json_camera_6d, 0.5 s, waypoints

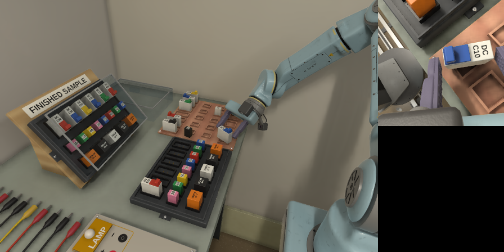R 139 24 770, -60 80 -5, -64 -44 62, 56. Base. Camera 1351, 1 -82 -57
{"arm": {"position": [0.139, 0.024, 0.770], "rotation": [-0.473, -0.411, -0.780, -0.643, -0.444, 0.624], "gripper": 0.056}, "base": [0.000, 0.000, 0.000]}

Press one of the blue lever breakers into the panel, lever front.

{"arm": {"position": [0.134, 0.021, 0.762], "rotation": [-0.724, 0.072, -0.686, -0.640, -0.441, 0.629], "gripper": 0.056}, "base": [0.000, 0.000, 0.000]}
